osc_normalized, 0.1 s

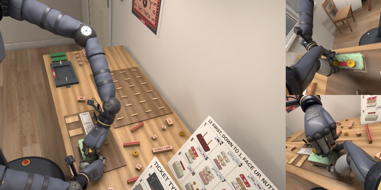R 487 -26 39, -48 67 -57, 82 58 0, 45, tips 15 15 124, 24 75 125, 6 75 125, -10 43 56, -22 42 51. L 491 -5 73, 1 0 -100, 42 91 0, 10, tips 9 -36 122, 23 -64 125, 6 -58 123, -10 -41 57, -22 -41 51. Base. Camera 730 -554 882, -8 77 -64, 98 18 10

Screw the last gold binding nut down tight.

[0.000, 0.000, 0.000, 0.000, 0.000, 0.000, 0.37, 0.000, 0.000, 0.000, 0.000, 0.000, 0.000, 0.000, 0.000, 0.000, 0.000, 0.000, 0.000, 0.000, 0.000, 0.000, 0.002, -0.001, 0.003, 0.000, 0.000, 0.000, 1.00, 0.004, -0.020, -0.007, 0.000, 0.007, 0.000, 0.001, 0.006, 0.000, 0.000, 0.000, 0.000, 0.000, 0.000, 0.000, 0.000, 0.000, 0.000]
